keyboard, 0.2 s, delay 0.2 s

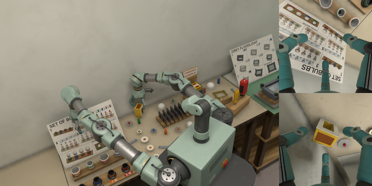R -140 1227 1381, -4 100 8, -46 5 -88, 84, tips 0 -50 146, 43 25 147, -43 25 147. L -450 1046 1036, 0 100 0, -5 0 -100, 84, tips 0 50 147, 43 -25 146, -43 -25 146. Base. Camera 1344, -7 63 77, 99 12 0

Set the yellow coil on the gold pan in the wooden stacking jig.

-
